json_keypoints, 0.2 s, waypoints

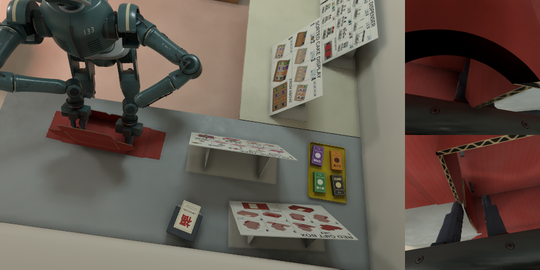R 434 -22 56, 52 -9 -85, 16 99 -1, 28. L 496 197 20, 55 -11 -83, 20 98 0, 2. Base. Camera 927 428 1313, -35 8 -93, 2 100 8
{"right": {"points": [371.3, -11.2, 157.4, 430.3, -46.3, 56.1, 438.2, 1.4, 55.7]}, "left": {"points": [429.9, 210.5, 119.1, 498.2, 207.6, 19.8, 493.7, 185.9, 19.8]}, "base": [0.0, 0.0, 0.000]}

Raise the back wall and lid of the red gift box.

{"right": {"points": [369.8, -12.5, 192.4, 420.3, -46.2, 86.1, 428.2, 1.5, 85.7]}, "left": {"points": [428.2, 211.2, 110.9, 496.5, 207.3, 11.9, 492.4, 187.5, 11.8]}, "base": [0.3, -0.4, 0.000]}
